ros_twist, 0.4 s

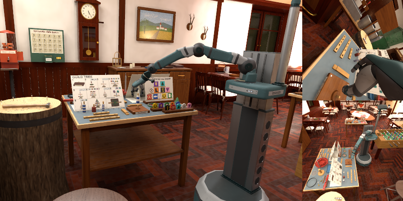R 581 -556 932, -17 -24 -96, 91 -41 -6, 30, tips 15 16 124, 16 79 126, 6 44 74. Base. Camera 1442 865 1311, -56 -79 -25, -83 56 5

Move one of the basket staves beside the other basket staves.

twist: {linear: {x: 0.122, y: 0.056, z: -0.140}, angular: {x: -0.19, y: -0.06, z: 0.29}}
gripper: {position: 0.002}
thumb: {thumb_x: 0.001, thumb_y: 0.024, thumb_z: -0.003}
index: {index_x: 0.001, index_y: -0.030, index_z: -0.006}
middle: {middle_x: 0.000, middle_y: 0.000, middle_z: -0.003}
cmd_vel: {linear: {x: 0.000, y: 0.000}, angular: {z: 0.000}}
